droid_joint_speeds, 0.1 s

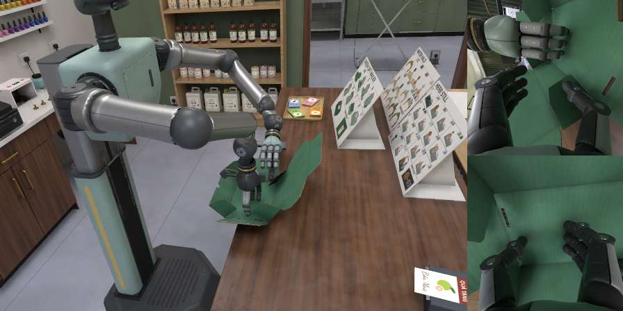R joints 90 17 -114 99 -66 -4 81, 475 -55 20, 1 1 -100, -1 100 1, 60, tips 0 -39 145, 23 38 147, 0 39 147, -23 38 147. L joints 64 51 -99 93 -12 34 50, 528 63 81, 7 -94 -35, -1 35 -94, 59, tips 0 39 144, 23 -37 146, 0 -38 146, -23 -37 147. Torso joints 742. Base. Camera 707 -989 819, -24 82 -53, 97 23 -8

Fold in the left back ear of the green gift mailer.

[0.00, 0.00, 0.00, 0.01, 0.00, 0.00, 0.01, 0.53, 0.000, 0.000, 0.000, 0.000, 0.000, 0.000, 0.000, 0.000, 0.000, 0.000, 0.000, 0.000, -0.20, -0.09, 0.08, -0.11, 0.24, -0.06, 0.03, 0.54, 0.000, 0.000, 0.000, 0.000, 0.000, 0.000, 0.000, 0.000, 0.000, 0.000, 0.000, 0.000, 0.001, 0.000, 0.000, 0.00]
